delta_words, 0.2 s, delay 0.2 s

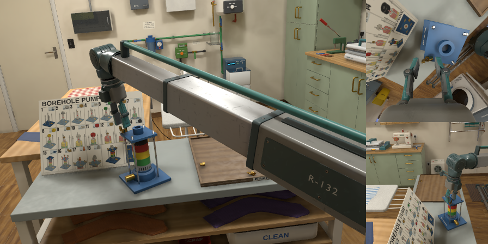R -239 357 1013, 8 99 8, 71 0 -71, 37. Camera 581, -3 35 94, 100 8 0

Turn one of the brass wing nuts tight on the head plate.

R right 1 up 1 away 1 tipnear 5 tipleft 5
